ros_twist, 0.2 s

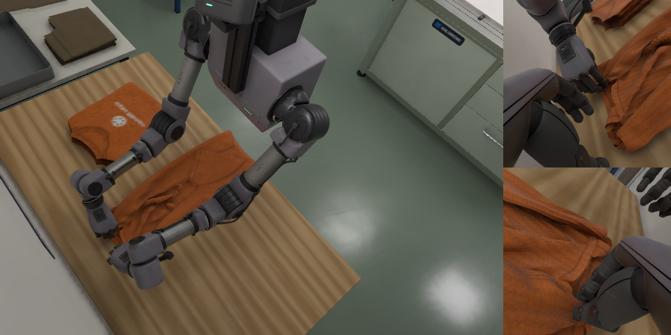R 528 -60 19, 0 0 -100, 11 99 0, 0, tips 15 35 125, 21 50 125, 5 51 127, -11 47 122, -28 49 109. L 545 113 119, 1 -5 -100, -9 99 -5, 54, tips 15 -12 124, 24 -82 125, 5 -82 125, -14 -82 121, -36 -83 109. Base. Camera 678 537 1362, -45 -31 -84, -74 65 16

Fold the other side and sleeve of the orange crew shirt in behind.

right_twist: {linear: {x: 0.001, y: -0.005, z: 0.024}, angular: {x: 0.00, y: 0.00, z: 0.00}}
right_gripper: {position: 0.000}
right_thumb: {thumb_x: 0.000, thumb_y: 0.000, thumb_z: 0.000}
right_index: {index_x: 0.000, index_y: 0.000, index_z: 0.000}
right_middle: {middle_x: 0.000, middle_y: 0.000, middle_z: 0.000}
right_ring: {ring_x: 0.000, ring_y: 0.000, ring_z: 0.000}
right_little: {little_x: 0.000, little_y: 0.000, little_z: 0.000}
left_twist: {linear: {x: 0.000, y: 0.000, z: 0.000}, angular: {x: 0.00, y: 0.00, z: 0.00}}
left_gripper: {position: 0.055}
left_thumb: {thumb_x: 0.000, thumb_y: 0.000, thumb_z: 0.000}
left_index: {index_x: 0.000, index_y: 0.000, index_z: 0.000}
left_middle: {middle_x: 0.000, middle_y: 0.000, middle_z: 0.000}
left_ring: {ring_x: 0.000, ring_y: 0.000, ring_z: 0.000}
left_little: {little_x: 0.000, little_y: 0.000, little_z: 0.000}
cmd_vel: {linear: {x: 0.000, y: 0.000}, angular: {z: 0.00}}
